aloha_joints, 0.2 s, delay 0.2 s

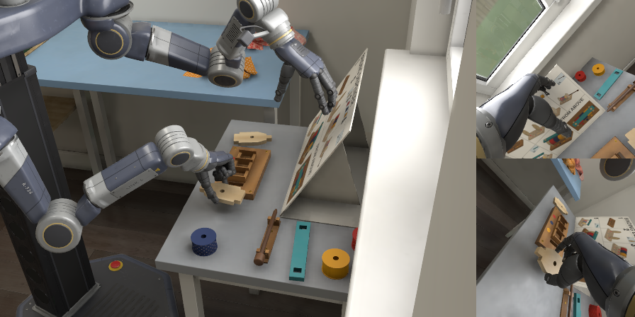R joints -21 30 -22 87 37 -81 -58, 408 149 58, 25 9 -96, -20 98 4, 33, tips 15 13 124, 15 78 125, 6 44 67, -9 40 59, -21 39 54. L joints 37 70 -38 90 41 -104 20, 571 261 281, 0 0 -100, -100 0 0, 96, tips 15 12 123, 21 -106 124, 4 -106 125, -13 -107 122, -28 -104 102. Torso joints 480. Base. Camera 1034 -724 895, -45 69 -57, 86 51 -5
[0.642, 1.214, -0.664, 1.573, 0.721, -1.809, 0.347, 1.00, 0.015, 0.012, 0.123, 0.021, -0.106, 0.124, 0.004, -0.106, 0.125, -0.013, -0.107, 0.122, -0.028, -0.104, 0.102, -0.368, 0.528, -0.376, 1.523, 0.639, -1.411, -1.011, 0.34, 0.015, 0.013, 0.124, 0.015, 0.078, 0.125, 0.006, 0.044, 0.067, -0.009, 0.040, 0.059, -0.021, 0.039, 0.054, 0.480, 0.000, 0.000, 0.000]

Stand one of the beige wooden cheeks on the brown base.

[0.642, 1.214, -0.664, 1.574, 0.721, -1.809, 0.347, 1.00, 0.015, 0.012, 0.123, 0.021, -0.106, 0.124, 0.004, -0.106, 0.125, -0.013, -0.107, 0.122, -0.028, -0.104, 0.102, -0.367, 0.537, -0.276, 1.450, 0.788, -1.391, -0.870, 0.19, 0.016, 0.033, 0.121, 0.017, 0.058, 0.121, 0.006, 0.044, 0.063, -0.010, 0.041, 0.057, -0.021, 0.040, 0.052, 0.480, 0.000, 0.000, 0.000]
